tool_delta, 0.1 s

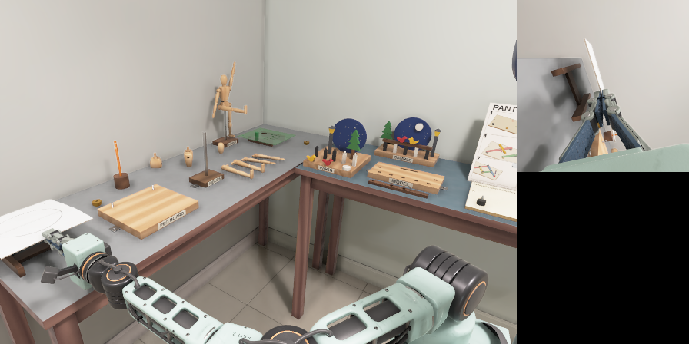R -487 461 661, -82 1 57, 0 -100 1, 1. Base. Camera 1438, 0 40 92, 100 -1 0

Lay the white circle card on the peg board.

R454511486499500500499 B500500500
